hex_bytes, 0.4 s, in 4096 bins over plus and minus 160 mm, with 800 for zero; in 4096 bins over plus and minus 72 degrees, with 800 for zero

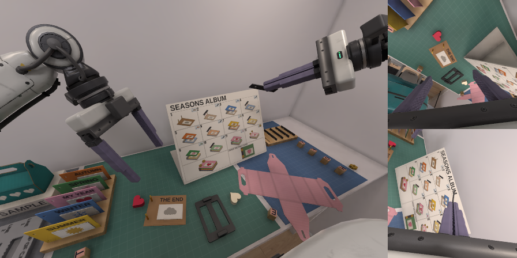R 233 132 417, -65 54 54, 10 -64 76, 2. L -121 261 238, 40 91 -7, 27 -4 96, 106. Base. Head -26 36. Camera 1266, 0 58 81, 100 0 0

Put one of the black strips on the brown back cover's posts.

CE060FAC17459E25C5FFF7058B660080072189F2C4800800800800800
